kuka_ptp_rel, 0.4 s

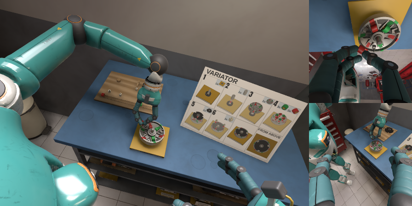R joints 64 52 -16 99 125 -90 50, 404 -97 330, -25 83 -50, 97 25 -5, 126, tips 0 -75 146, 12 74 147, -12 74 147. L joints 84 71 -75 100 -64 81 0, 411 215 119, -26 -27 -93, 72 -69 0, 2, tips 0 11 145, 12 -12 147, -12 -3 144. Torso joints 480. Base. Camera 217 -133 687, 37 55 -75, 90 -41 14

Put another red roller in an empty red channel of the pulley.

R: PTP_REL {A1 -0.10, A2 -0.06, A3 -0.06, A4 -0.07, A5 -0.03, A6 0.00, A7 -0.07}
L: PTP_REL {A1 -1.99, A2 -7.13, A3 -1.31, A4 -5.86, A5 0.58, A6 -1.33, A7 -5.17}
L: GRIP(0.0)
